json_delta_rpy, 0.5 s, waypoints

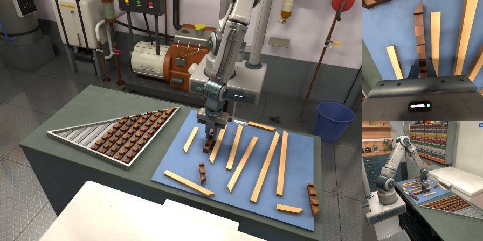R 470 73 35, 0 0 -100, 0 100 0, 18. Base. Camera 1286 243 791, -73 -27 -63, -35 94 0

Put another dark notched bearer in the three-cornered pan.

{"arm": {"position": {"x": 0.9, "y": -4.9, "z": 37.3}, "grip": 0.00}, "base": {"forward": 0.1, "left": 0.0, "turn_left": 0.0}}
